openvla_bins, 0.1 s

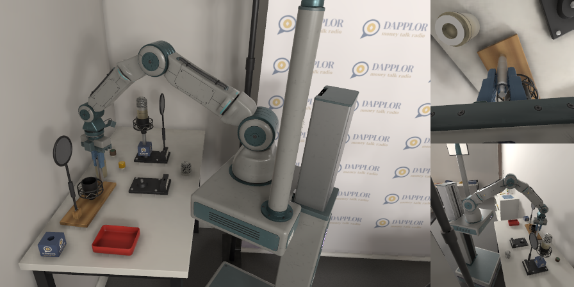R -462 80 1237, -5 89 46, 90 24 -36, 17. Base. Camera 786, 4 -88 -47

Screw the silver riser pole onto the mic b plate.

137 120 126 129 109 118 21 128 128 128
